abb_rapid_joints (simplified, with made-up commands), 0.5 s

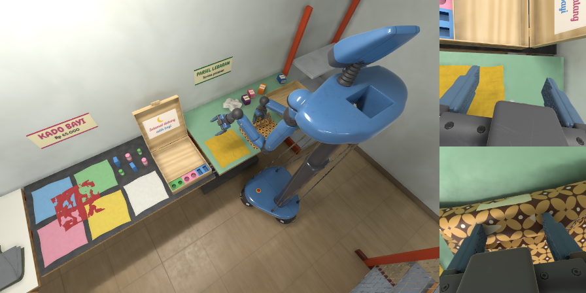R joints -32 14 86 0 -100 32, 457 16 923, 0 0 -100, -1 -100 0, 84. L joints 31 4 132 -10 -99 49, 441 476 1136, 42 45 -79, 91 -19 37, 94. Torso joints 806. Base. Camera -316 1004 2323, 43 -33 -84, -55 -84 5
T_ROB_R: MoveAbsJ [-31.5,13.9,86.4,0.2,-100.2,32.1], v10, fine, tool0;
T_ROB_R: g_MoveTo 83.9;
T_ROB_L: MoveAbsJ [30.7,4.2,131.6,-10.4,-98.9,49.0], v10, fine, tool0;
T_ROB_L: g_MoveTo 93.5;
Set_torso [805.6];
Set_base [0.0,0.0,0.0];

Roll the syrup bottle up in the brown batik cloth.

T_ROB_R: MoveAbsJ [-32.7,11.7,89.2,0.2,-100.9,33.3], v40, fine, tool0;
Set_base [0.0,0.1,0.0];
